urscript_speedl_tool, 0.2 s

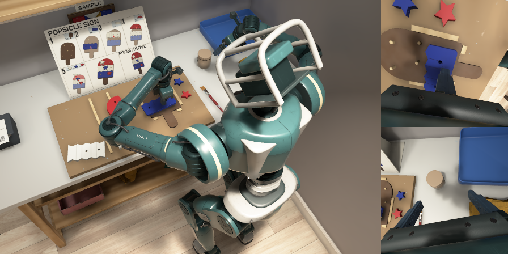R 196 997 1127, -33 87 37, 75 0 66, 110. L -69 1092 885, 1 100 0, 44 0 -90, 0. Base. Camera 1158, 3 82 57, 100 -4 0

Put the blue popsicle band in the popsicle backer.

speedl(in_tool([0.000, 0.000, 0.000, 0.00, 0.00, 0.00]), a=5) # right
rq_move(0) # right
speedl(in_tool([-0.046, -0.017, -0.082, -0.17, 0.59, -0.09]), a=5) # left
rq_move(162) # left
set_base([0.000, 0.000, 0.00])
